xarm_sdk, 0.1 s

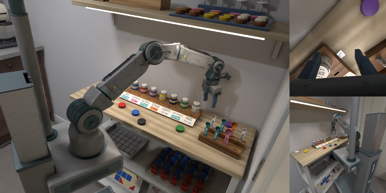R 732 -77 953, 9 -3 -100, -24 -97 1, 66. Base. Camera -135 -684 1544, 50 71 -50, 84 -55 6
arm.set_servo_cartesian([732.4, -76.6, 953.4, 179.4, -5.4, -14.1])
arm.set_gripper_position(508)
base.move(0.0, 0.0, 0.0)

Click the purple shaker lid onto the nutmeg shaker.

arm.set_servo_cartesian([761.4, -124.9, 928.1, 179.5, -10.0, -23.2])
base.move(0.1, 0.0, 0.0)
